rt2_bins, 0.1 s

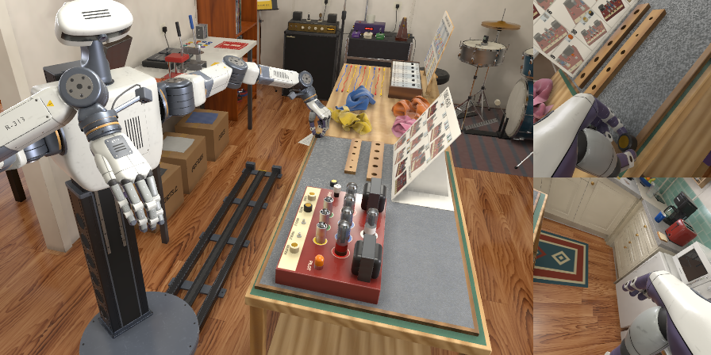R 524 -167 335, 0 0 -100, 100 0 0, 96, tips 15 -12 123, 21 106 124, 4 106 125, -13 107 122, -28 104 102. L 138 846 30, 0 -1 -100, -98 -18 1, 9, tips 15 -29 124, 15 -64 125, 7 -44 72, -10 -40 64, -21 -39 58. Base. Camera 1146 -461 788, -61 61 -51, 70 71 2

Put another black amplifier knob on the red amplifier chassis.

0 128 128 128 128 128 128 0 128 128 128 128 128 128 128 128 128 128 128 128 128 128 128 128 128 130 128 128 128 255 128 128 128 128 129 128 128 128 127 128 128 127 128 128 128 128 128 128
